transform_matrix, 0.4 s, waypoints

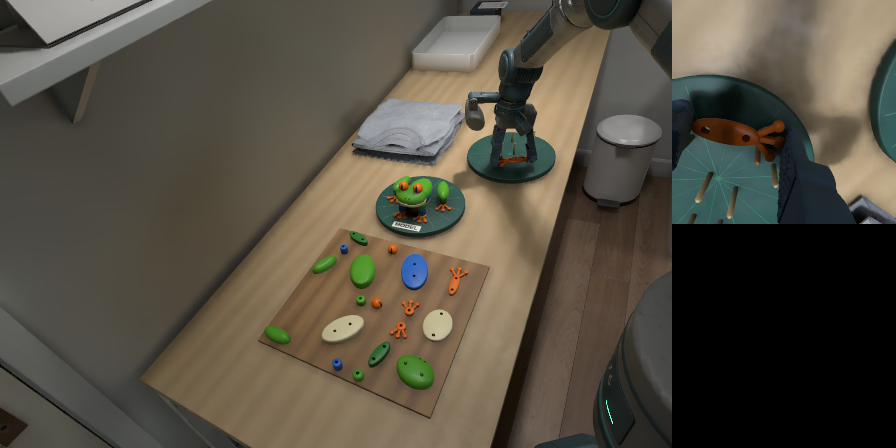R 387 -585 59, 13 4 -99, 95 28 14, 76. Base. Camera 336 397 748, 38 -65 -66, -92 -35 -18
matrix: -0.283 0.950 0.130 0.387 0.959 0.280 0.041 -0.585 0.003 0.136 -0.991 0.059; gripper: 0.076
base: 0.000 0.000 0.000

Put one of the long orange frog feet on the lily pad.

matrix: -0.674 0.732 0.098 0.387 0.739 0.666 0.100 -0.584 0.008 0.140 -0.990 0.079; gripper: 0.072
